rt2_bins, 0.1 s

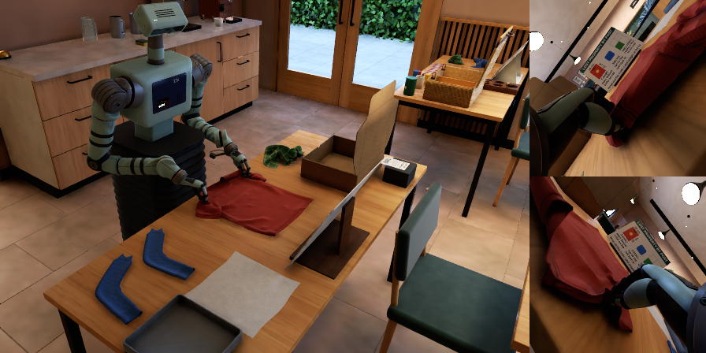R 352 -110 24, 40 1 -91, 88 27 39, 0, tips 11 37 105, 18 43 106, 2 44 105. L 358 161 23, 43 0 -90, -88 20 -42, 0, tips 9 -38 103, 18 -39 105, 2 -43 108. Base. Camera 1345 -1157 968, -48 72 -50, 82 57 2

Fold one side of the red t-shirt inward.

0 127 125 127 133 127 118 254 128 128 128 128 128 128 128 128 128 127 128 128 123 126 136 255 128 128 128 128 128 128 128 128 128 128 128 128
